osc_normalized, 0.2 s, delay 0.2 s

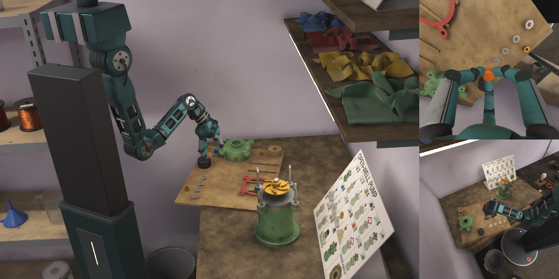R 399 -133 141, 1 1 -100, -36 93 1, 16, tips 0 -17 151, 13 8 150, -14 8 150. Base. Camera -928 -946 1041, 75 46 -47, 48 -87 -8

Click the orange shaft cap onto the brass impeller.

[-0.125, -0.247, 0.132, 0.000, 0.010, -0.157, 0.76, 0.000, 0.000, 0.000, 0.004, -0.002, 0.008, 0.000, 0.000, 0.000, 0.000, 0.000, 0.000]
